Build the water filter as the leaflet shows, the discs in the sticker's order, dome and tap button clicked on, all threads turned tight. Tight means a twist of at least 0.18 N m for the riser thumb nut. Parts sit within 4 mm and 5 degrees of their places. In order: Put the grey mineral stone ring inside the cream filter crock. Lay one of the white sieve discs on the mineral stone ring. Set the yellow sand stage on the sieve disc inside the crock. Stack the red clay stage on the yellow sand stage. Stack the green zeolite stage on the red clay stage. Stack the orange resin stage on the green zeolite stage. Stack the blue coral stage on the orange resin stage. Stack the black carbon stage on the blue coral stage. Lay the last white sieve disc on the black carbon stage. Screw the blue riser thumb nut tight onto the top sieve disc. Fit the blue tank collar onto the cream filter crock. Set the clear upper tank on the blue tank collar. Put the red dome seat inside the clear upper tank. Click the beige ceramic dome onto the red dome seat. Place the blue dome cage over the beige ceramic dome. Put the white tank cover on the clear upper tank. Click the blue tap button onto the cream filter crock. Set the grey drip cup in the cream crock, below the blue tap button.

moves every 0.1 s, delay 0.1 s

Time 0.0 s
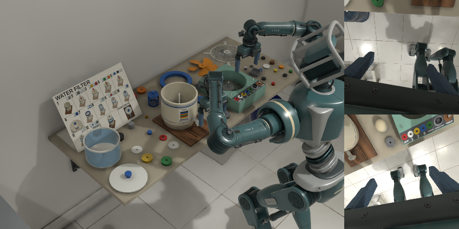C540 R592807718500600500582500557110e665763729 L544815628500600500582500557110e546775555

hold
R500503500 L500503500
R500510500e500509500 L500510500e500509500
R500518500e500518500 L500518500e500518500
R500522500e500522500 L500522500e500522500
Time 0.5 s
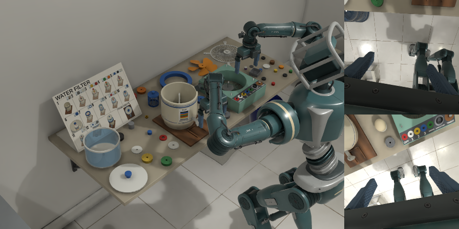C540 R592812718500600500582500557110e665767730 L544820628500600500582500557110e546779555

R500522500e500521500 L500522500e500522500
R500518500e500520499 L500518500e500520500
R500510500e500513499 L500510500e500513500
hold
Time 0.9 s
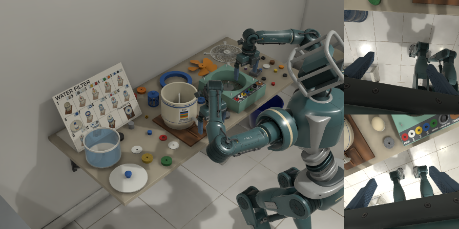C540 R592819718500600500582500557110e665774730 L544827628500600500582500557110e546786555

hold
hold
hold
hold
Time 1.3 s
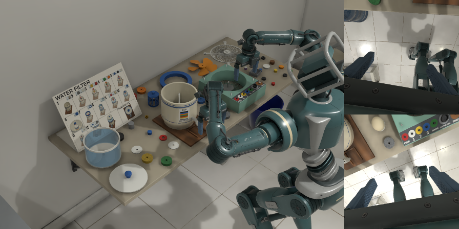C540 R592819718500600500582500557110e665775729 L544827628500600500582500557110e546787555

hold
L499501501501500499500
L499503502502499498500
L499505504503499498500e496512501
L499506506504500497500e494517502
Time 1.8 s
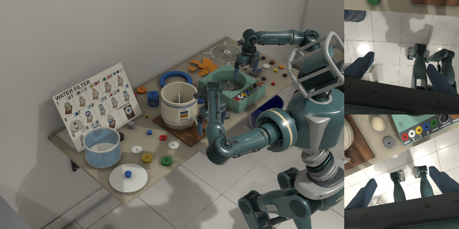C540 R592819718500600500582500557110e665775729 L544828629503600502581497558110e546790555

L499508509505500495500e493520503
L500509512505500495500e491523505
L501510516506501495500e489525509
L502510520506502494500e487525513
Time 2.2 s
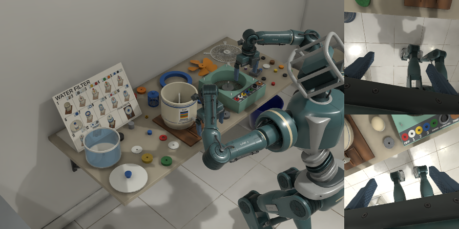C540 R592819718500600500582500557110e665775729 L544832634510599510581486557110e542800557

L504510523505503495500
L507509526505505496500e484524523
Re500500500 L509507530504506496500e485519527
L510506532503507497500e484512531
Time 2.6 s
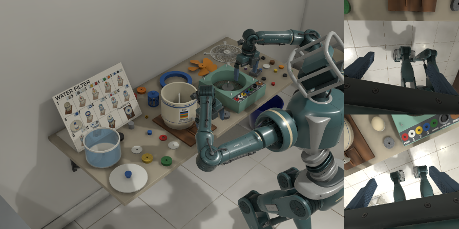C540 R592819718500600500582500557110e665775729 L546836644517597516583477551110e537808564

L512504535503509500500e484509536
L513502534502509501500e486504537
L513500531500509503500e488498536
L513498529500509505500e491491538
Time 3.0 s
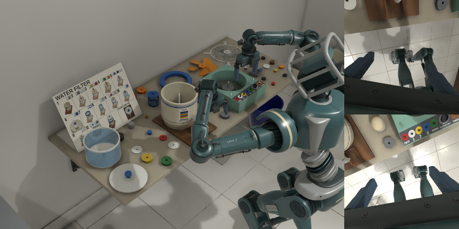C540 R592819718500600500582500557110e665775729 L552837660519597515590477538110e529811583

L513498526499509506500e492488534
Re500502500 L511497523499508507500e495486531
Re500502500 L509496520499506508500e497484528
L507496517499505507500e499484524
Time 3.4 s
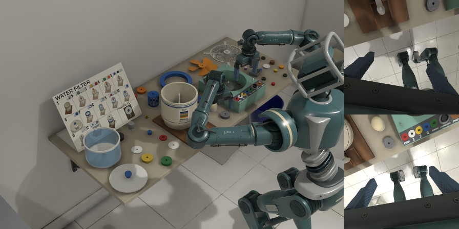C540 R592819718500600500582500557110e665775729 L557836671510599511595487527110e527805597

L505497513498504507500e500485520
L503497510498503506500e501485516
L502498508499503505500e501489511
L501498505500502503500e501492506
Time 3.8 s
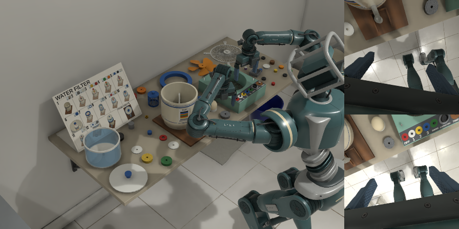C540 R592819718500600500582500557110e665776729 L559834676501600509598497522110e528799605

hold
hold
hold
R512502504 L503507508501502500460
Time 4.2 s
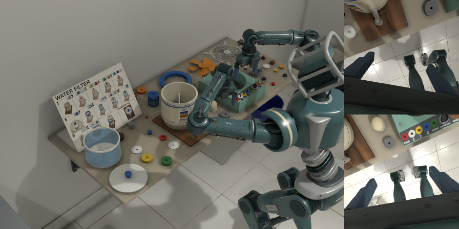C540 R592819718500600500582500557110e665775730 L559834676500600509598498521110e528798605

R525505509 L506516517501504501460
R537508514 L509524527501506501460
R546509516 L510529533502508500467
R551510517e551506515 L512532536502509500500
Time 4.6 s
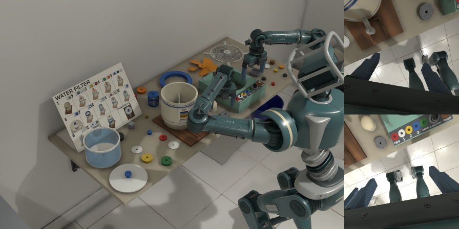C540 R604822722500600500582500557110e675777734 L561842685500599510599498514084e528800611

R552511517e552506511 L512533538502509500500
R552510518 L512533538503509501500
R552510518 L512533538503509501500
R552510517 L512533539503509500500
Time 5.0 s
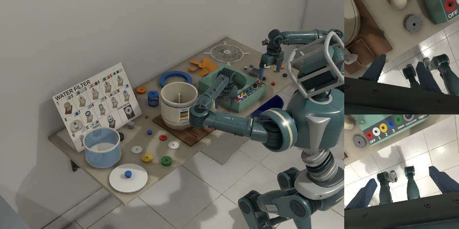C540 R627826730499600500582500557110e698780740 L567857701501599513600499501065e531806625

R551510518 L511532539503509500500
R551510518 L511531536503508501500e515513529
R552510517 L510529533502508501500e516512527
R552510517 L507522526502506500500e513511520
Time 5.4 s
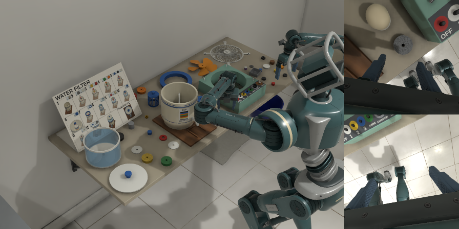C540 R650831737500600500582500557110e721788739 L572871717502599516599500488065e537813639

R552511518 L505515518502504500500e509507513
R551511517 L502507509
R551510517
R550510516
